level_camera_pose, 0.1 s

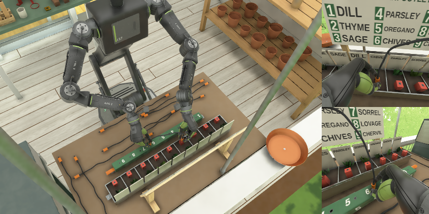R -27 1344 615, 58 80 -16, -20 -5 -98, 6, tips 17 32 124, 16 61 125, 7 45 63, -10 43 56, -22 42 51. L 150 1299 622, -38 79 -49, -81 -3 59, 7, tips 14 -30 124, 17 -58 126, 7 -45 63, -10 -43 56, -22 -42 51. Base. Camera 2206, 2 85 53, 100 -3 0
R493836404558580484480495402006t500500500i500500500m500500500r500500500l500500500 L537825406462579451419497559007t500500500i500500500m500500500r500500500l500500500 B500500500

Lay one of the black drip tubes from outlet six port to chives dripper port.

R494835404549586488481498402014t500495500i499506500m500499505r500497505l501497504 L537824406469586459419499558018t501505500i499489499m500501506r500503505l500502504
